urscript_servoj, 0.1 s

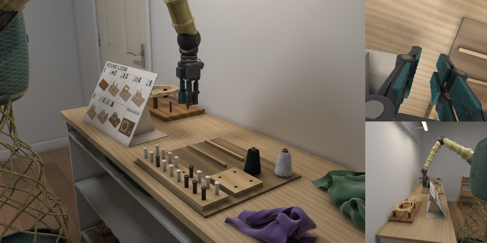R joints 134 29 1 109 -45 -29 21, 674 -414 165, 0 1 -100, -3 -100 -1, 26. Torso joints 768. Base. Camera -97 -1460 521, 55 77 -33, 81 -58 -1
servoj([2.3355, 0.5143, 0.0108, 1.8950, -0.7837, -0.5044, 0.3721])
rq_move(196)
set_torso([0.768])
set_base([0.000, 0.000, 0.0000])

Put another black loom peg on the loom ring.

servoj([2.3654, 0.5821, -0.0507, 1.8950, -0.8119, -0.5098, 0.3124])
set_torso([0.767])
set_base([0.000, 0.000, -0.0001])
